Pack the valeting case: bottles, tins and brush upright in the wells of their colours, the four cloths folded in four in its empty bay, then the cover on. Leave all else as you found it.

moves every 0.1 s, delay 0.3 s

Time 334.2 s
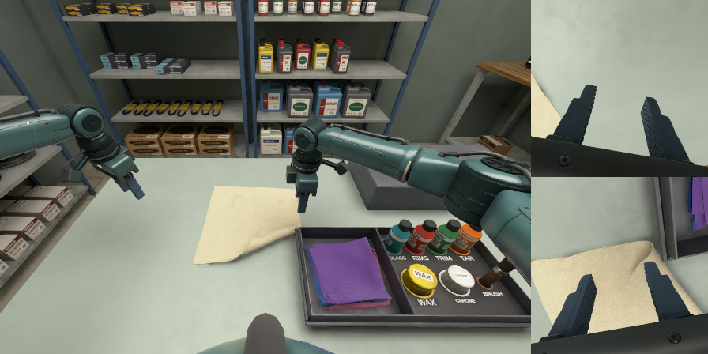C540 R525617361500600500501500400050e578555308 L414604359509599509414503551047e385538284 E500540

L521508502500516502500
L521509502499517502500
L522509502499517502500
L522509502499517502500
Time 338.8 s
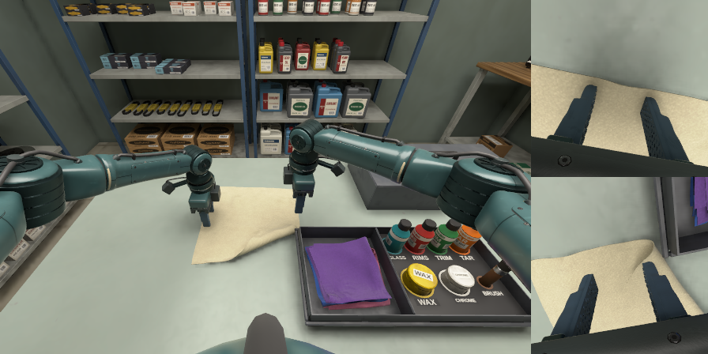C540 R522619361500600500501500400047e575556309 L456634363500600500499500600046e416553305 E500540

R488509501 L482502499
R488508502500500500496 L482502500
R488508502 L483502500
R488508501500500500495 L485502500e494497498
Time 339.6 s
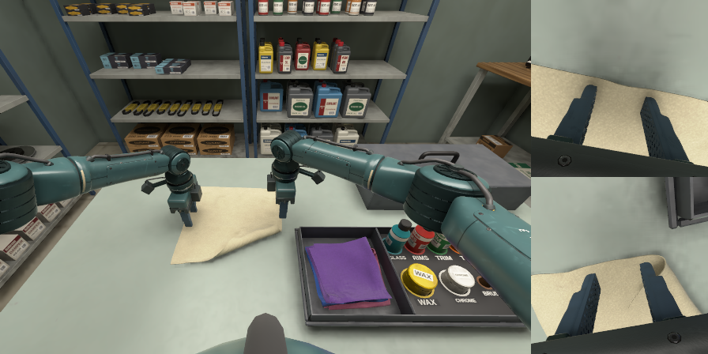C540 R512626362500600500501500400042e564559310 L444634363500600500499500600046e409552302 E500540

R494503501
hold
R500500500
Re501496501
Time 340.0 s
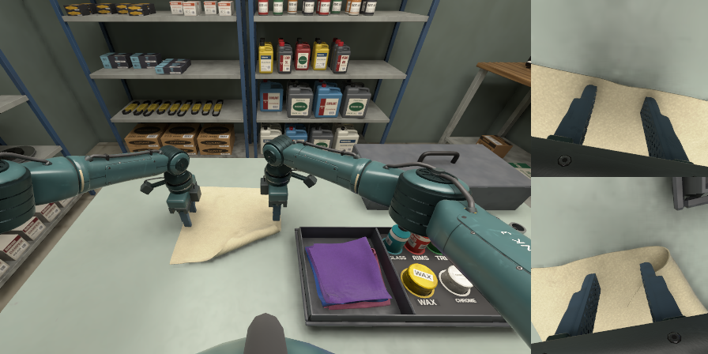C540 R508629362500600500501500400042e559561310 L444634363500600500499500600046e409552302 E500540

hold
hold
R500507500
R501513499
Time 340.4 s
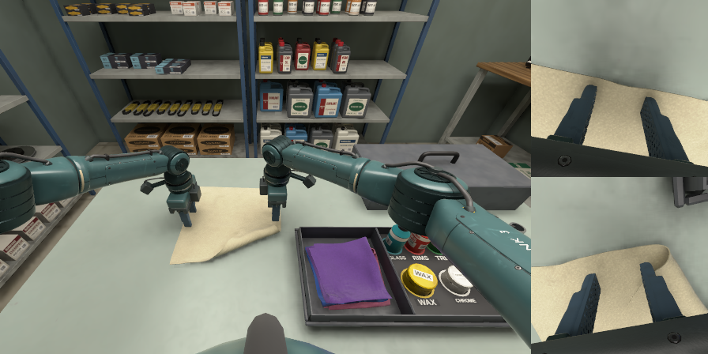C540 R508629362500600500501500400042e559560310 L444634363500600500499500600046e409552302 E500540

R501515499 L499502500
R501512499
R500507497
R500503495
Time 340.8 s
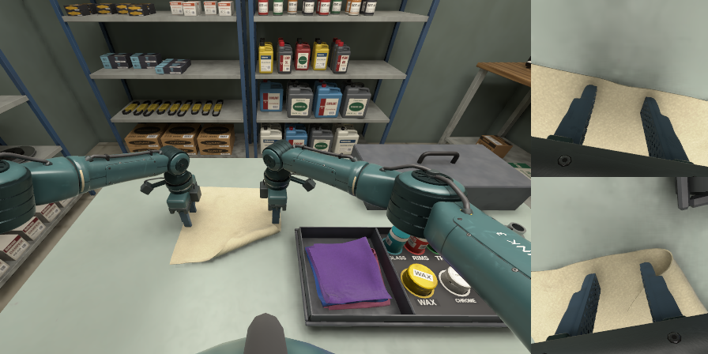C540 R508633362500600500501500400042e559562309 L444634363500600500499500600046e409552302 E500540

R501502494
R500501494
R500501495
R500501496
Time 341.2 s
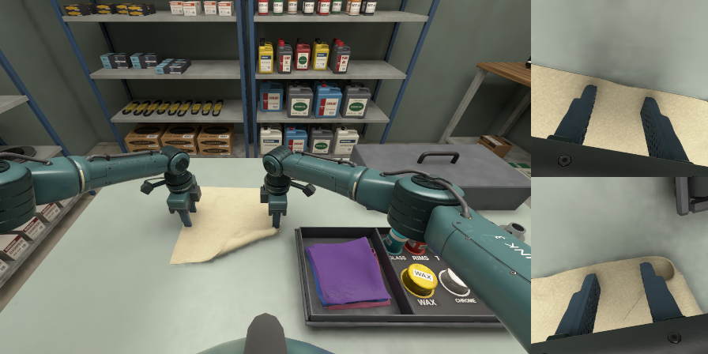C540 R509635360500600500501500400042e560563309 L444634363500600500499500600046e409552303 E500540

R500503498
R500504499
R500503500
R500502500500500500497
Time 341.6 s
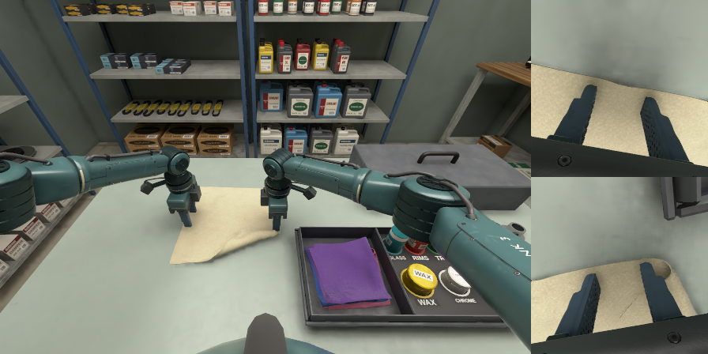C540 R509636358500600500501500400042e562564309 L444634363500600500499500600046e409552303 E500540

hold
hold
hold
hold
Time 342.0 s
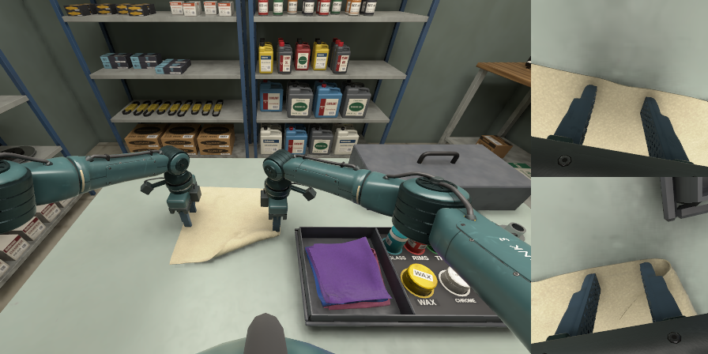C540 R509636358500600500501500400039e562564309 L444634363500600500499500600046e409552303 E500540

R500502500500500500493 L499502500500500500493
hold
L499502500500500500497
hold
hold
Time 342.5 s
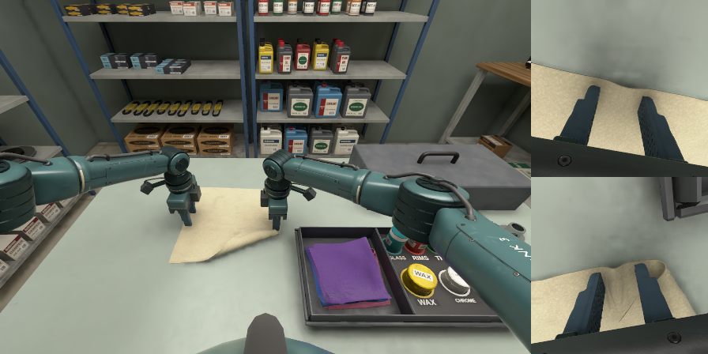C540 R509636358500600500501500400032e562564309 L444634363500600500499500600039e409552303 E500540

hold
R500502501500500500494 L499502500500500500493
hold
hold
hold
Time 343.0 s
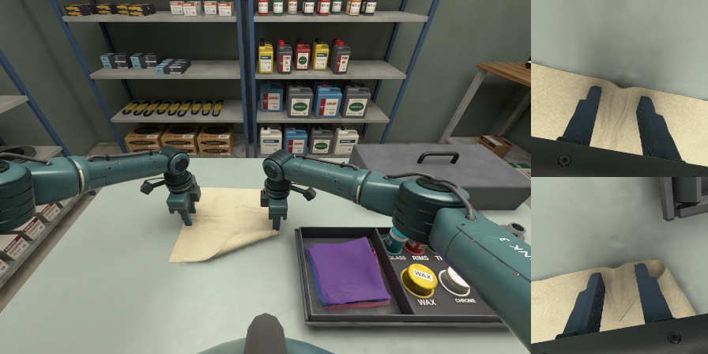C540 R509636358500600500501500400027e562564309 L444634363500600500499500600030e409552303 E500540

R500502500500500500493 L499502500500500500493
hold
hold
hold
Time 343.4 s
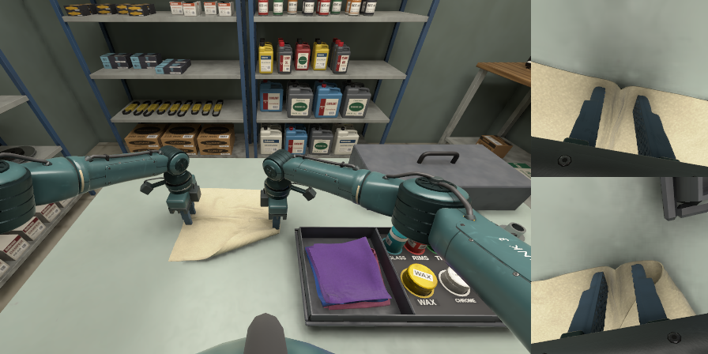C540 R509636359500600500501500400019e562564309 L444634363501600500499500600023e409552302 E500540

R500502500500500500493 L499502499499500501493
hold
L499502500500500500497
hold
hold
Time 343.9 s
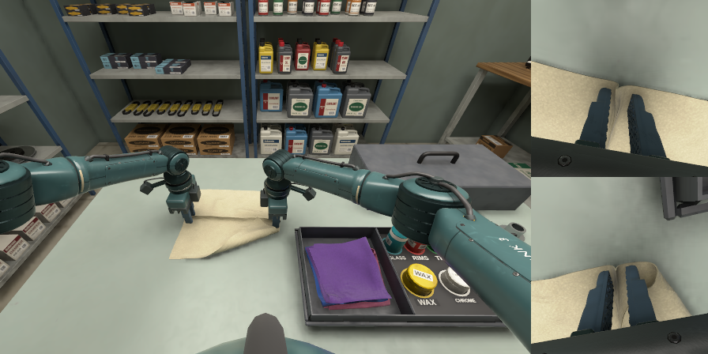C540 R508636358500600500501500400012e562564309 L443634363500600499499501600016e410552303 E500540

hold
R501502500500500500496 L499502500500500500495
hold
hold
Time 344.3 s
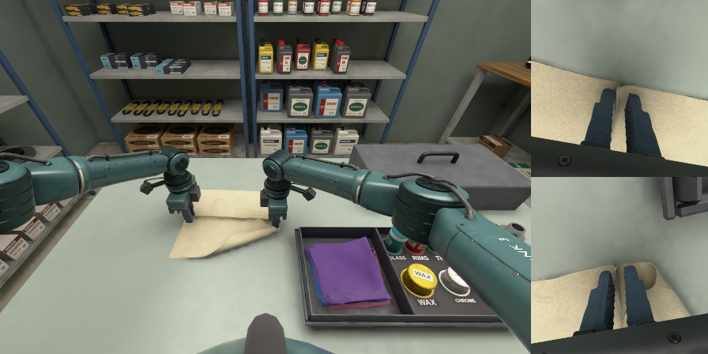C540 R508636358500600500501500400012e562564309 L443634363500600500499500600013e409552303 E500540

hold
R500502500500500500497 L500502500500500500497
hold
hold
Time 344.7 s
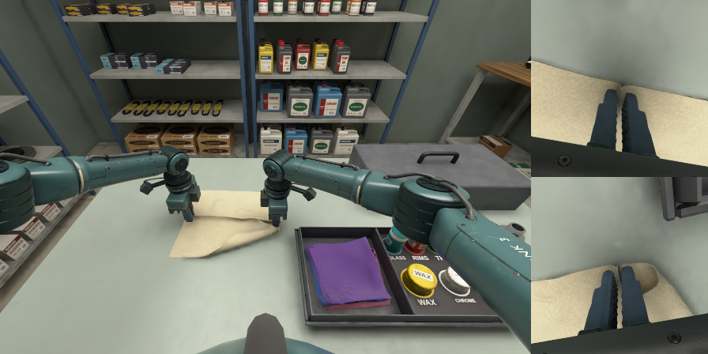C540 R509636358500600500501500400006e562564309 L443634363500600500499500600007e409552302 E500540

hold
R500502500499500500497 L499502500500500500497
hold
hold
R500496499500501500504 L499497500499501501504
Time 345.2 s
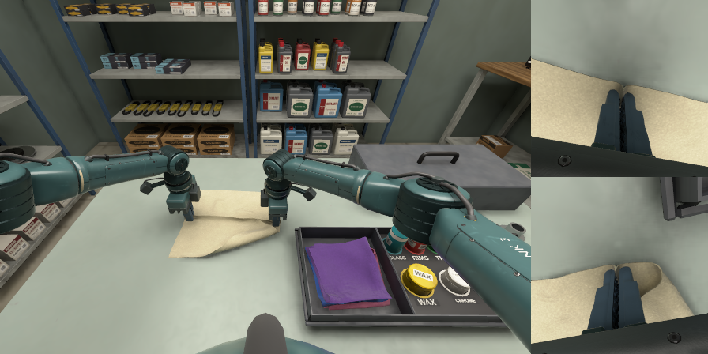C540 R509636359500600500501500400002e562564309 L443634363500600500499500600002e409552302 E500540

R499489498500502500500 L499490499499502501500
R499481498501503500500 L499481499500503500500
R499475497500504500500 L499475500500503500500
R498472497500504500500 L499473500500503500500
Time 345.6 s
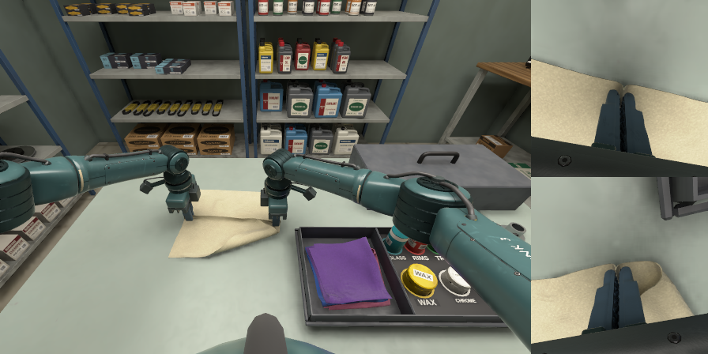C540 R508634358500600500499500400002e563563308 L443633363500600499501501600003e409551302 E500540

R498473496500503500500e507484503 L499473500500503500500
R498473496500503500500 L499473499500504500500
R499472496500503499500 L499472499499504500500
R498472495500503500500 L499473498499503500500
